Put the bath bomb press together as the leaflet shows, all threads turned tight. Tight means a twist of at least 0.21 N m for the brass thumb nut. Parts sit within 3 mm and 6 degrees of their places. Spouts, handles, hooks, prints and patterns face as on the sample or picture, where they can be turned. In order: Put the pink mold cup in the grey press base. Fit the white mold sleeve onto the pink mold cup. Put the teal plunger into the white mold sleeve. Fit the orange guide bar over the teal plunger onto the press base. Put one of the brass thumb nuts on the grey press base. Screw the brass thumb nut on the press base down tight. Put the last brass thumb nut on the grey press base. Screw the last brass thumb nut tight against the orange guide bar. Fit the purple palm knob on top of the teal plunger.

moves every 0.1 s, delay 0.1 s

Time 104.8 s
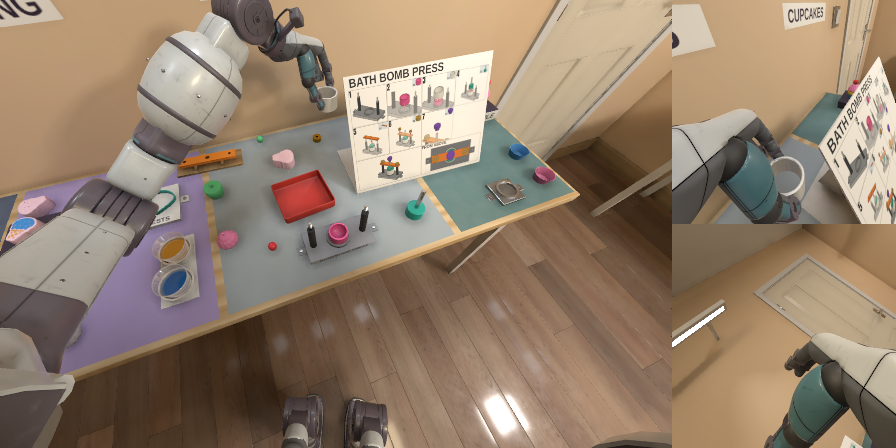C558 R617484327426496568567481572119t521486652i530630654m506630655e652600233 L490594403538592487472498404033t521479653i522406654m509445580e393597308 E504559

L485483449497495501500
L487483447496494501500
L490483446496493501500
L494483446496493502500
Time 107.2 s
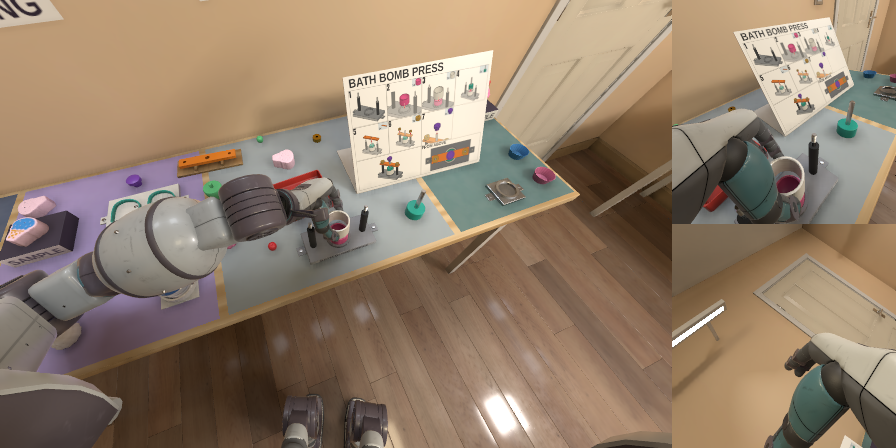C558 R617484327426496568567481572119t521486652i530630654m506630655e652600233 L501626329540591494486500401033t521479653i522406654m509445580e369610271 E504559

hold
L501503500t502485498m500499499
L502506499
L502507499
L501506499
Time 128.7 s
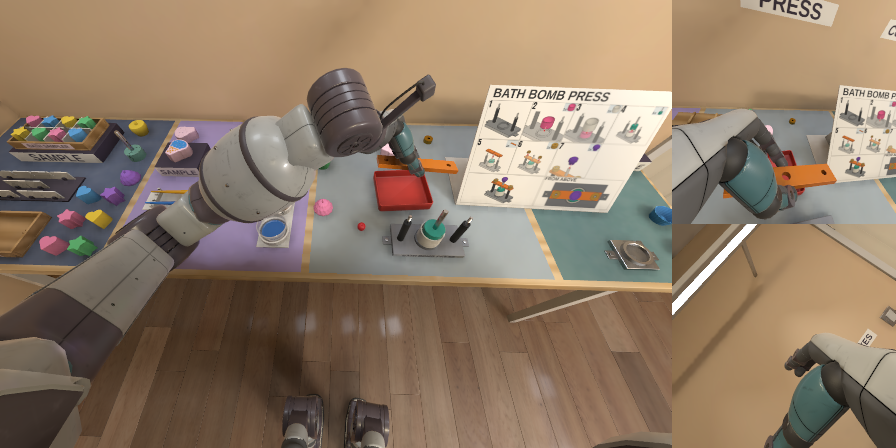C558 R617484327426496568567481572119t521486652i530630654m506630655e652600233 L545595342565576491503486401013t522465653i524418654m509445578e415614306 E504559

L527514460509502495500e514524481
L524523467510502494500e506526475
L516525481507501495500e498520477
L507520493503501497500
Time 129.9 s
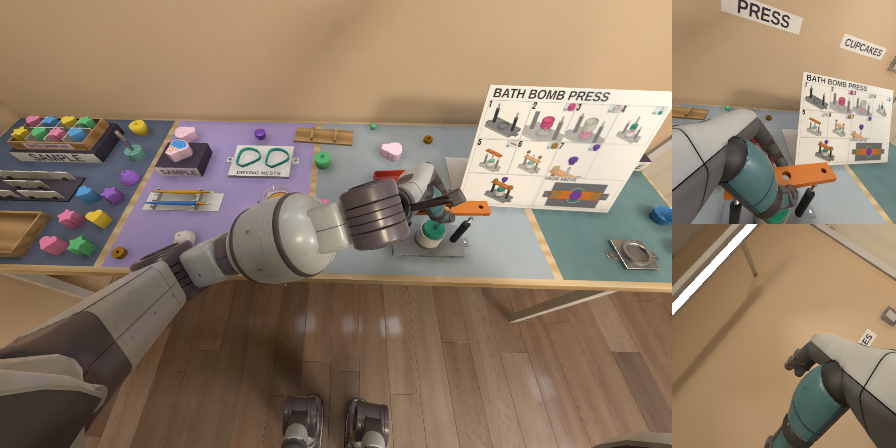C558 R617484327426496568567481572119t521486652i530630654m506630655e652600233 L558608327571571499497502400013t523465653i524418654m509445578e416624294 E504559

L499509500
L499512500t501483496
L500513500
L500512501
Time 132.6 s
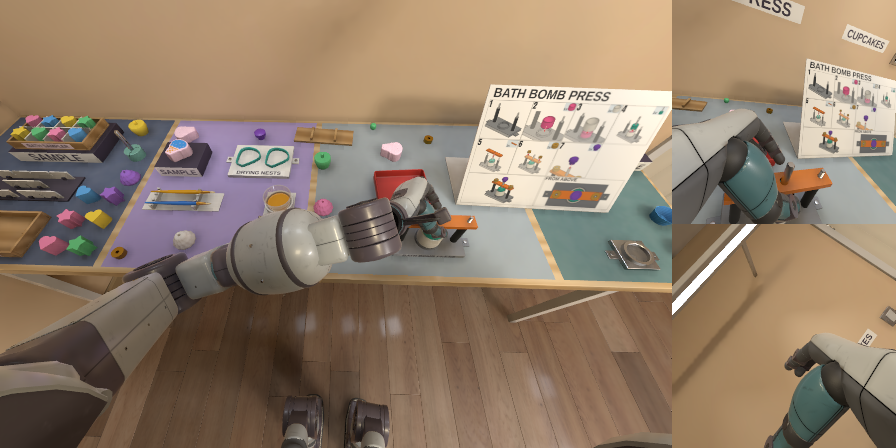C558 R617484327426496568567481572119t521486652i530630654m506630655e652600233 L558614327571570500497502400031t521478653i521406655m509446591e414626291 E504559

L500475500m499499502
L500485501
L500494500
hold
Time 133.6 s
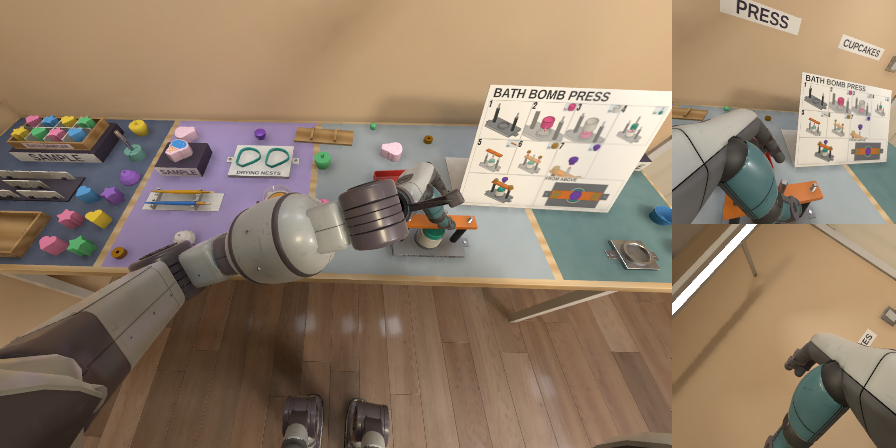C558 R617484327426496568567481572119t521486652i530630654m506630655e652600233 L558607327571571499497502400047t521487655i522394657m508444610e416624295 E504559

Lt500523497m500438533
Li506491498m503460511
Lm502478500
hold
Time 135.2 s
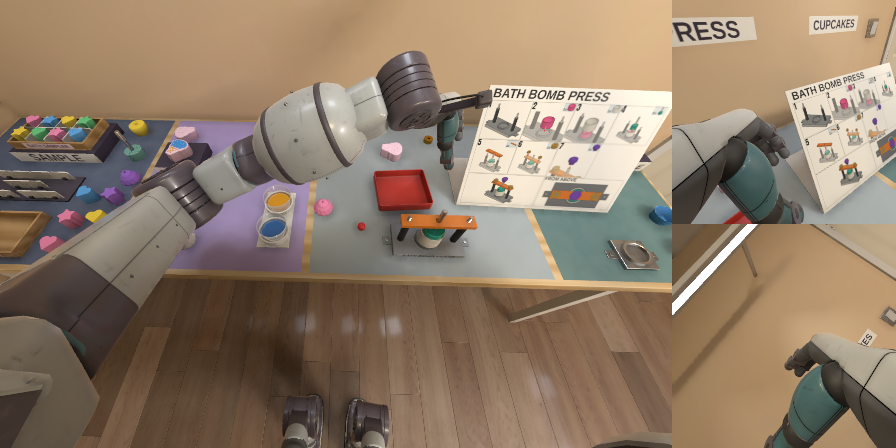C558 R617484327427496568567481572119t521486652i530630654m506630655e652600233 L567601368542590492467507406059t522484653i533404655m509405654e429592326 E504559

L513513550504508509500t500502500i501500500m500501500e522478515
L512515550505508509500t500497500i500502500m500505500e524479513
L512518549505508509500t500500499i500502500m500501500e527480511
L512519548505508509500t500495500m500502500e530481510
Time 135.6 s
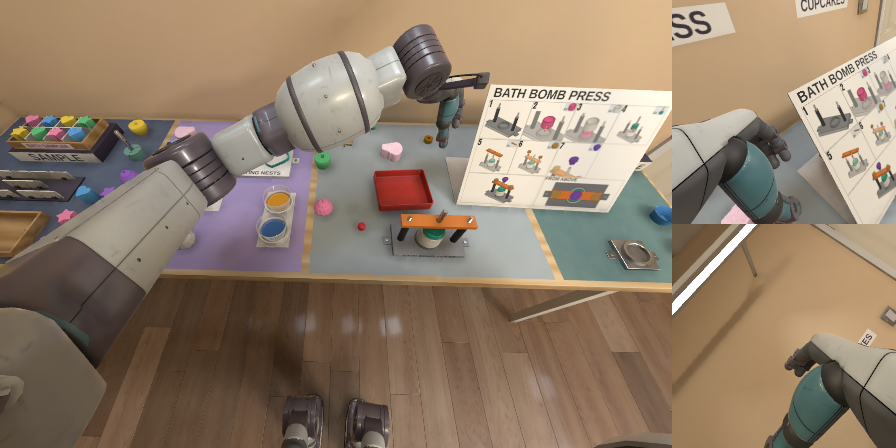C558 R617484327427496568567481572119t521486652i530630654m506630655e652600233 L571607389528596493455507411050t521480653i534408655m509409654e439582332 E504559

L512522547504508509500t500496500i500502500m500502500e533483508
L512526545504507509500t500490499i500505499m500505499e537485506
L512528544505507509500t500499500i500501500m500499500
L511533540505508509500t499500500i500499500m500498500
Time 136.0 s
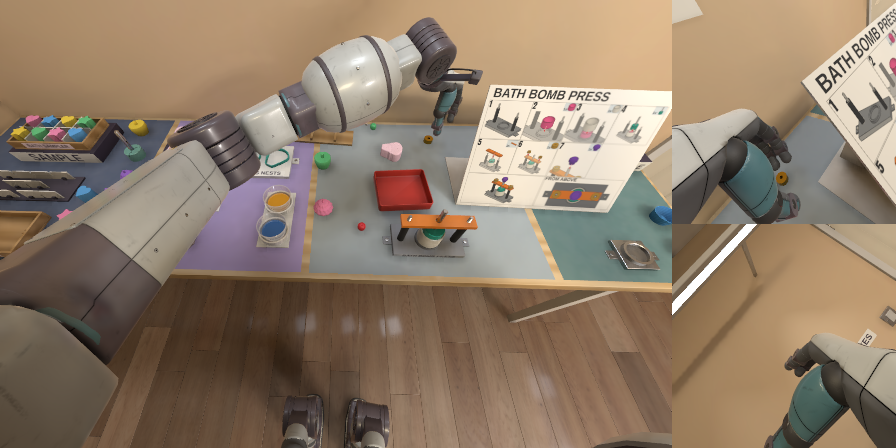C558 R617484327427496568567481572119t521486652i530630654m506630655e652600233 L575616409514599494444503417039t522472653i534412654m509412654e455575334 E504559

L510537535505508509500t500503501
L508534526505506508500t500501500e534490499
L505529516504504506500e523489500
L501516508e510493500
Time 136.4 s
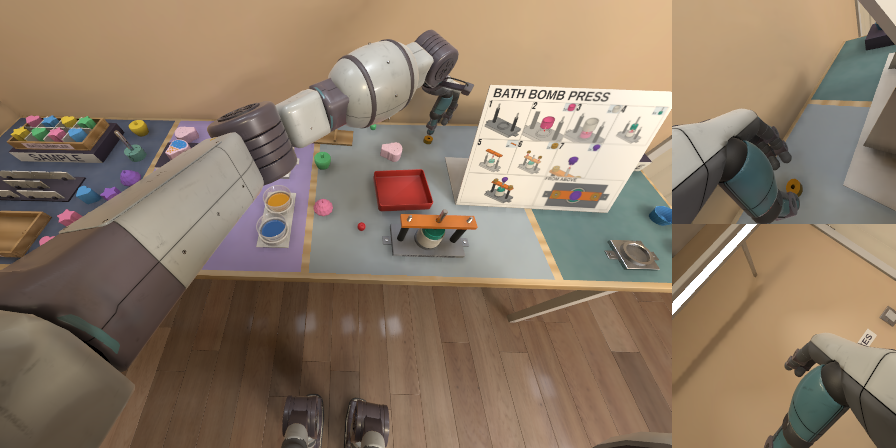C558 R617484327427496568567481572119t521486652i530630654m506630655e652600233 L578629422501600499435500424044t521474653i534410654m509410654e470570334 E504559

L499506502501501500500
hold
hold
hold
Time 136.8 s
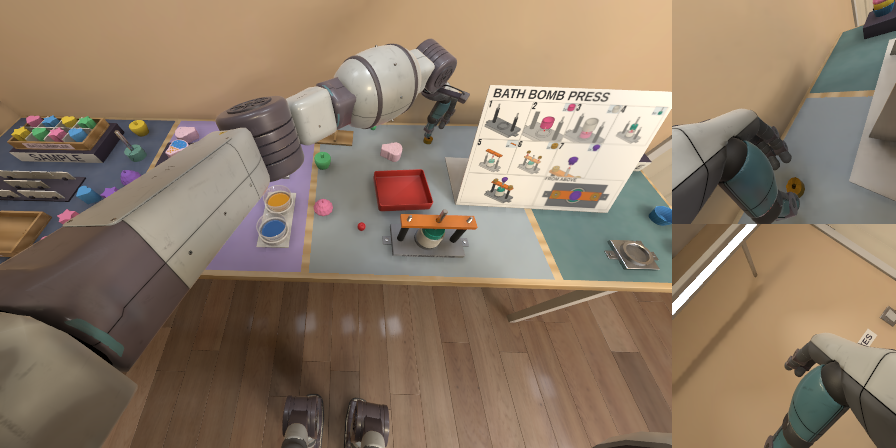C558 R617484327426496568567481572119t521486652i530630654m506630655e652600233 L579632423501600500434500425044t521474653i534410654m509410654e470570334 E504559

hold
L501501500
hold
L500501500
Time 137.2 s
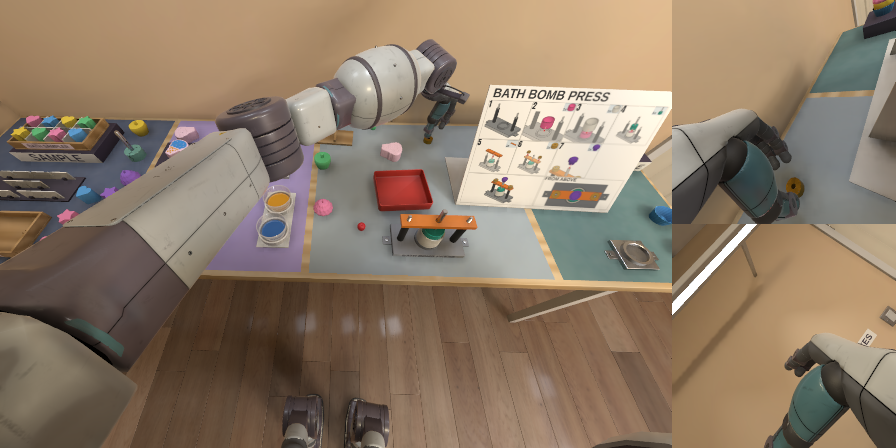C558 R617484327426496568567481572119t521486652i530630654m506630655e652600233 L579632423500600500434500425044t521474653i534410654m509410654e470570334 E504559

hold
hold
hold
L500507500e501497501
L499514501e501494502
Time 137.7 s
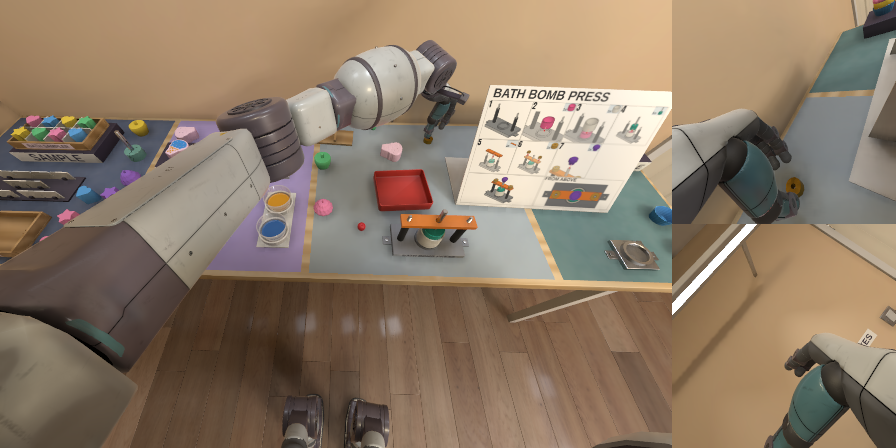C558 R617484327426496568567481572119t521486652i530630654m506630655e652600233 L579634423500600500434500425044t521474653i534410654m509410654e470570334 E504559

L499517501e501494502
L499517501t500498500i500501500m500501500e501496502
L498516501t500495500i500505500m500505500e502500500
L498515501
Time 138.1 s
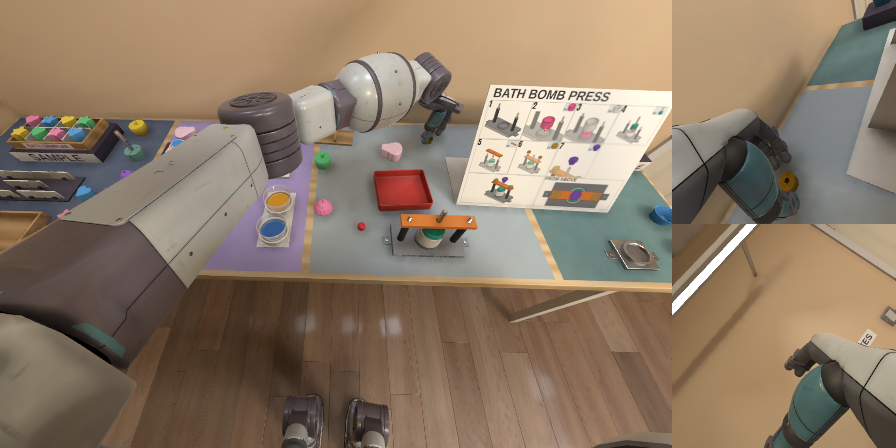C558 R617484327426496568567481572119t521486652i530630654m506630655e652600233 L578641424500600500434500425041t521472653i534412654m509411654e471568335 E504559

L499509500500500500500t500496500i500505500m500505500
Lt500497500i500504500m500504500
L500502500t500497500
Lt500498500i500501500m500501500
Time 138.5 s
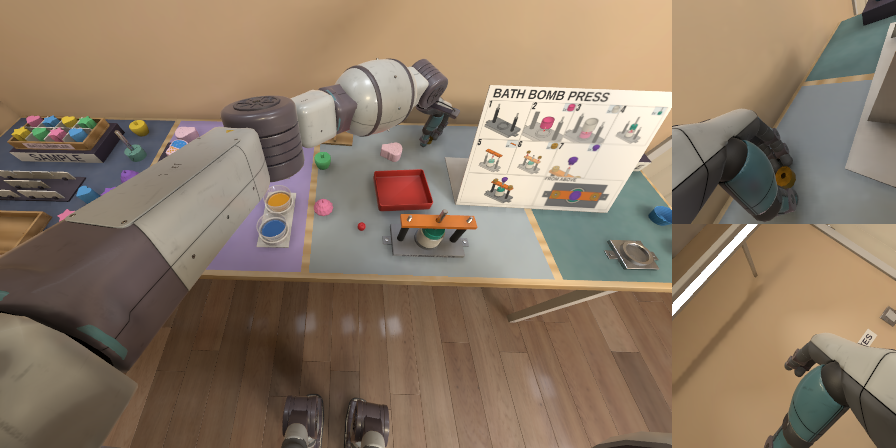C558 R617484327426496568567481572119t521486652i530630654m506630655e652600233 L578643424500600500434500425031t521469653i534417655m509417654e472570334 E504559

Lt501493499i500503499m500503499
Lt501488497i499506498m500505498
Lt501486497i499507499m500506498
Li499505499m500505499
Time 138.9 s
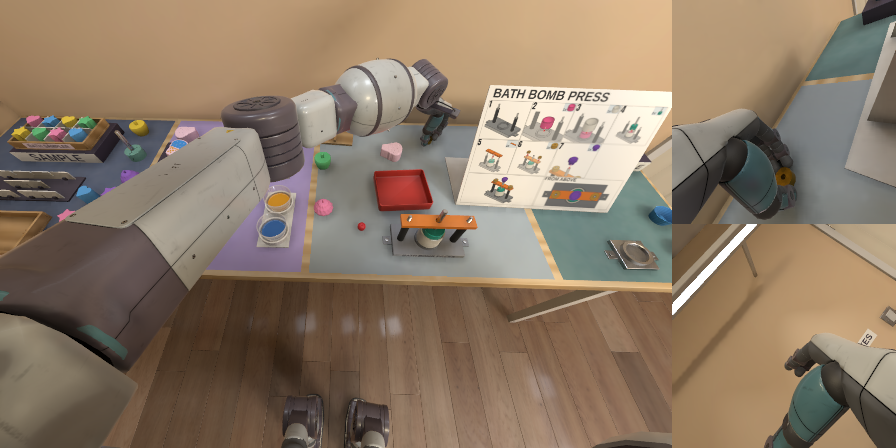C558 R617484327426496568567481572119t521486652i530630654m506630655e652600233 L578643424500600500434500425022t522463652i533421654m509420653e472570334 E504559

hold
L500500500t501490498i500505499m499505499
L500494500
L500487500i500506499
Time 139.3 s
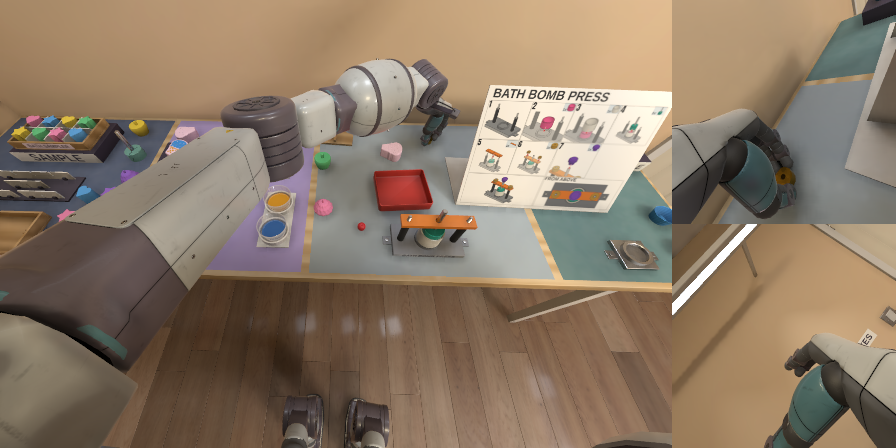C558 R617484327426496568567481572119t521486652i530630654m506630655e652600233 L578642423500600500434500425021t522462652i534421654m509421654e471569334 E504559

L500481501t500489498m500506499
L500482500
L500489500t500489497i499506498m500507498
hold
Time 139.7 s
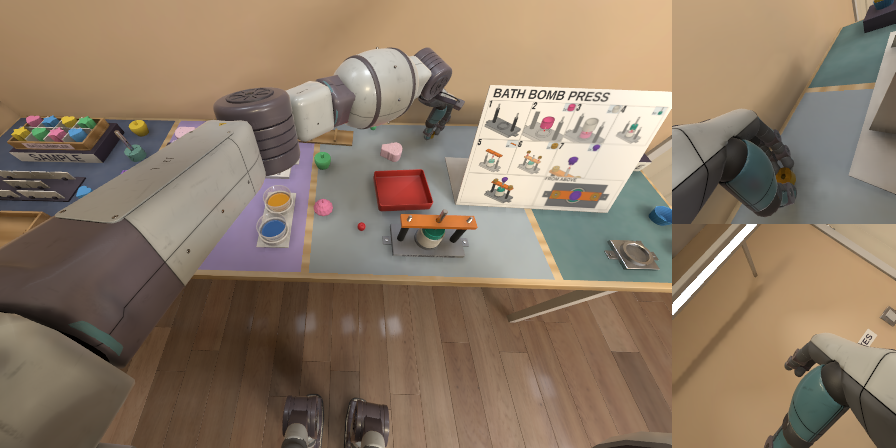C558 R617484327426496568567481572119t521486652i530630654m506630655e652600233 L578636424500600500434500425020t522462653i534422654m508421654e470567336 E504559

hold
L496489491500499500500
L492477480500497500500
L487469468500496500500e460486510
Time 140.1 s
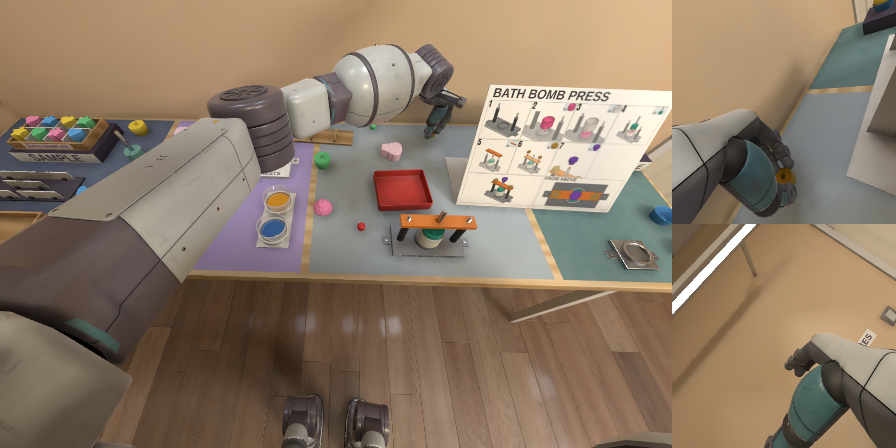C558 R617484327426496568567481572119t521486652i530630654m506630655e652600233 L576631420500600500436500423019t522462653i534422654m508421654e463565336 E504559

L485470459500495500500e458486508
L483474455499495500500e458489505
L483477453499495500500e462492503
L482480452499496501500e466493502
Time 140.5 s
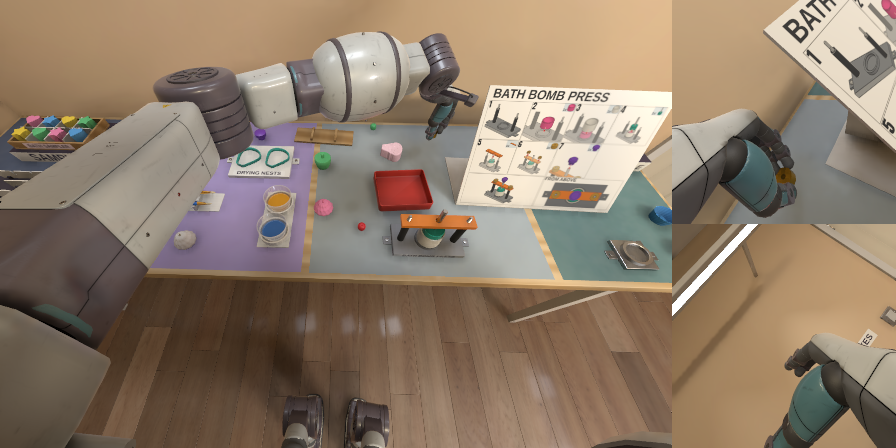C558 R617484327426496568567481572119t521486652i530630654m506630655e652600233 L570620402501600501441502419019t522462653i534423654m508421654e446561339 E504559

L482480451499496501500e469494500
L481481450498496501500e472494499
L481482450498495501500e475495499
L482485450499495501500e478496499
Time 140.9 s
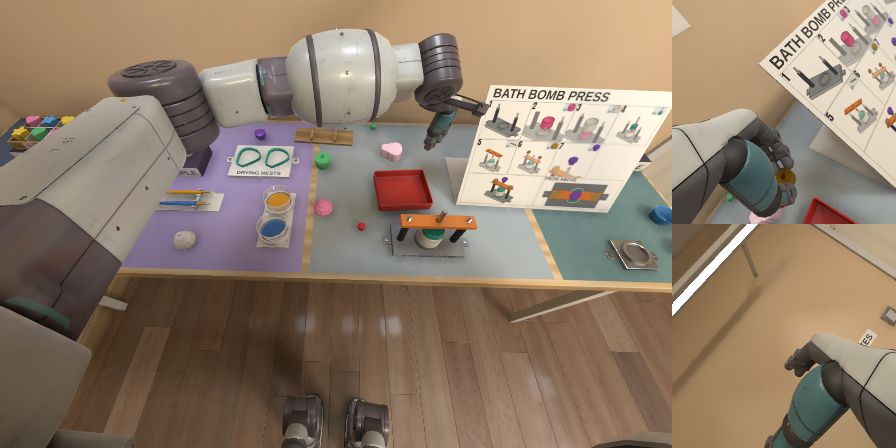C558 R617484327426496568567481572119t521486652i530630654m506630655e652600233 L563612382501600501447501415019t522462653i534423654m508421654e434559339 E504559

L482485450499496501500e481496499
L481486449499496501500e483495498
L481487449499495501500e485496498
L481489449499495501500e489498498
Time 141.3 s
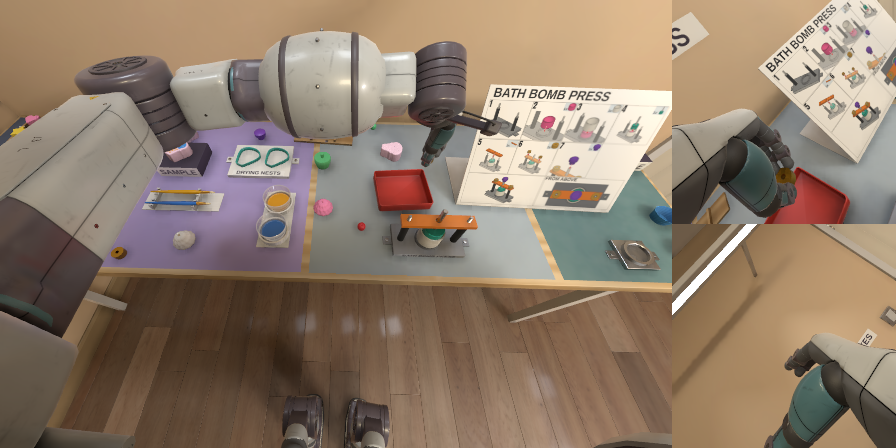C558 R617484327426496568567481572119t521486652i530630654m506630655e652600233 L555606361501600501452502412019t522462653i534423654m508421654e426557337 E504559

L481491448498495501500e491500499
L481493448499495501500e494501499
L482496449499495501500e497502499
L483503451499495501500e500506498
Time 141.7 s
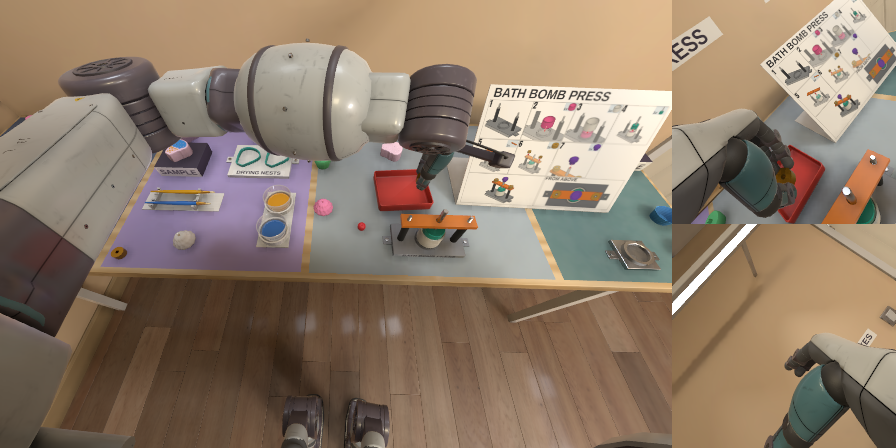C558 R617484327426496568567481572119t521486652i530630654m506630655e652600233 L548603339501600501459501409019t522462653i534423654m508421654e422558337 E504559

L484511456499495501500e502511498
L489516471499496501500e503512498
L495517486
L500510497
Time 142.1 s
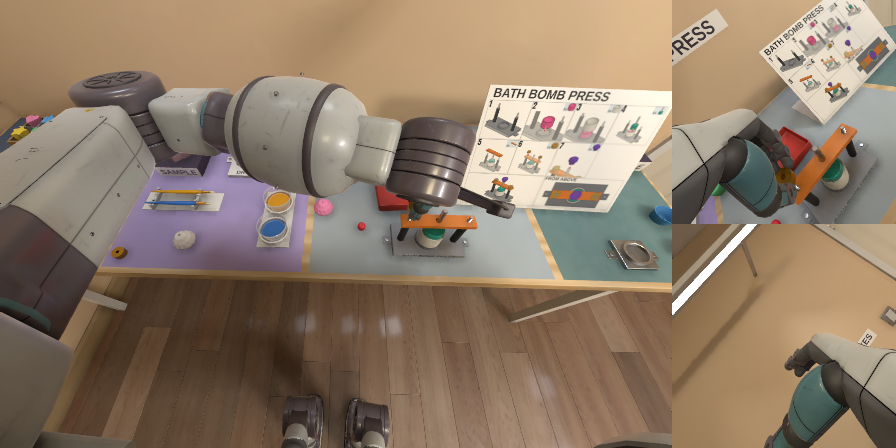C558 R617484327426496568567481572119t521486652i530630654m506630655e652600233 L543608327501600501464501407019t522462653i534423654m508421654e422563336 E504559

hold
L500501500
hold
hold
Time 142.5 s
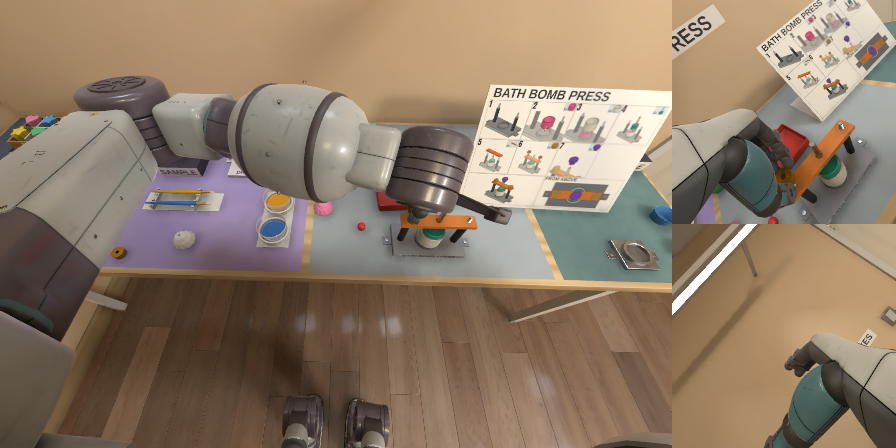C558 R617484327426496568567481572119t521486652i530630654m506630655e652600233 L543609327500600500464500407019t522462653i534423654m508421654e422563336 E504559

hold
hold
L499499500
hold
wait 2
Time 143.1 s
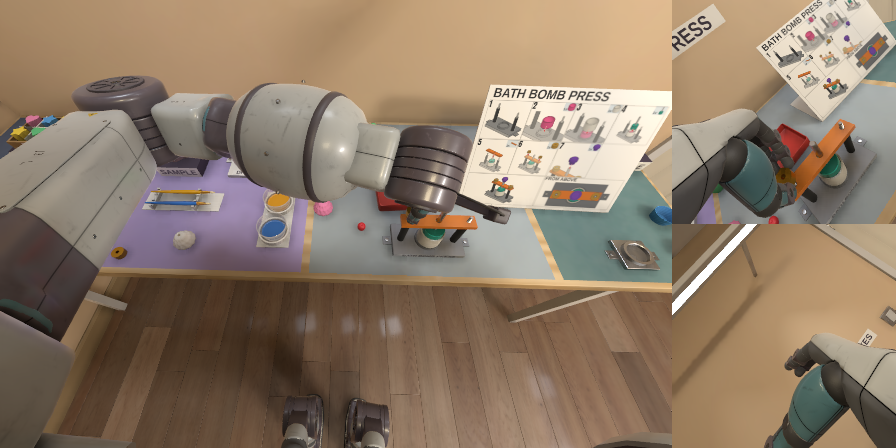C558 R617484327426496568567481572119t521486652i530630654m506630655e652600233 L543609327500600500464500407019t522462653i534423654m508421654e422563335 E504559

L501503500501500500500t499489497i498506499m500507497
L501506500
L501507500
L500506501
L500505501501500500500
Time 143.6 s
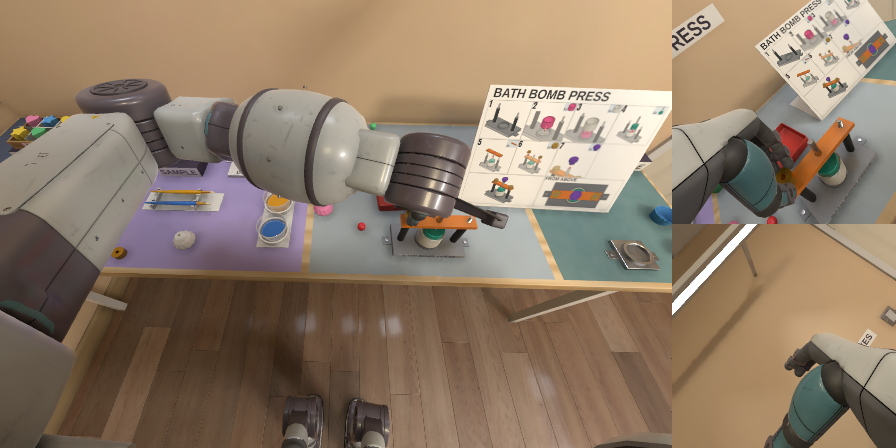C558 R617484327426496568567481572119t521486652i530630654m506630655e652600233 L543611327500600501464501407019t522462653i533423654m508422654e422565335 E504559

L500505500
L500506500
L500508500
L500506500
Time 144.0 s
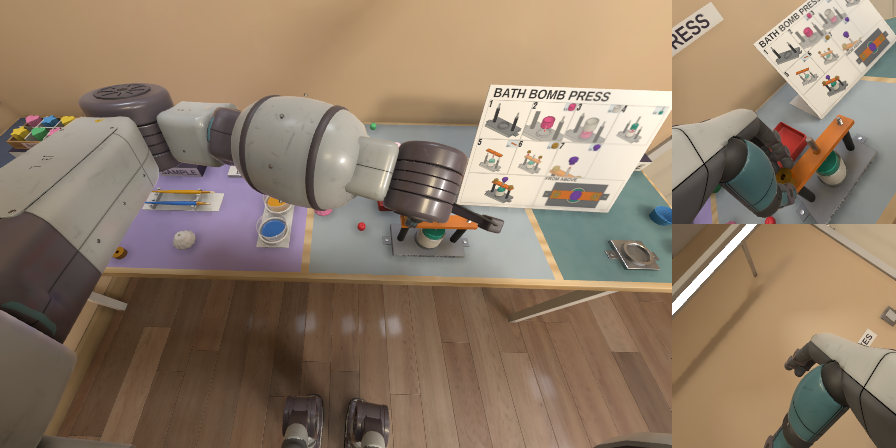C558 R617484327426496568567481572119t521486652i530630654m506630655e652600233 L543614327500600502464501407019t522462653i533423654m508422654e422566335 E504559

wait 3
Lt500495499i500503499m500504499
L500501500t501500500i500501500m500501500
Lt500501500i500499500m500499500
hold
Lt500501500i500499500m500499500
Li500498500m500499500
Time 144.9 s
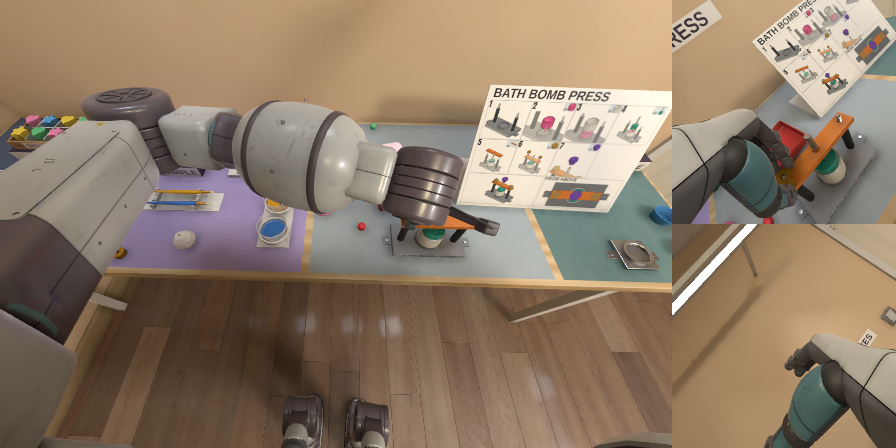C558 R617484327426496568567481572119t521486652i530630654m506630655e652600233 L543615327500600502464502407023t522464653i534421655m508420654e422567334 E504559

Lt500505500i500494500m500495500
Lt500506500i500492500m500493500
L499500499499500500500i500494500m501494500
L499500500i500498500m501498500
